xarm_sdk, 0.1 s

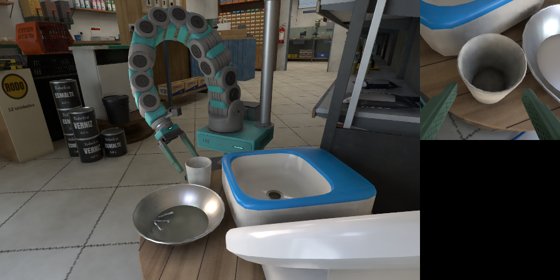R 428 61 417, 4 67 -75, 100 -6 0, 80. Camera 983 490 775, -79 -49 -37, -52 86 -3
arm.set_servo_cartesian([427.7, 60.5, 416.9, -180.0, -41.8, 86.6])
arm.set_gripper_position(850)

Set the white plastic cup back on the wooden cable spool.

arm.set_servo_cartesian([426.7, 35.7, 454.1, -179.9, -41.8, 86.6])
